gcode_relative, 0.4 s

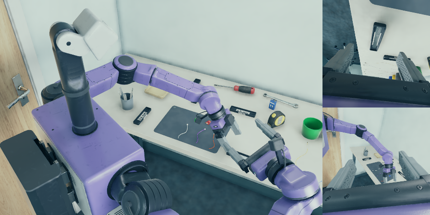R 369 -278 430, 20 98 -7, 91 -16 38, 94. L 611 -52 79, 22 -50 -83, 92 39 1, 94. Base. Camera -192 -686 1104, 45 62 -65, 79 -61 -3

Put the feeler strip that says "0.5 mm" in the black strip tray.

T2 G91 G1 X-6.5 Y16.2 Z53.0
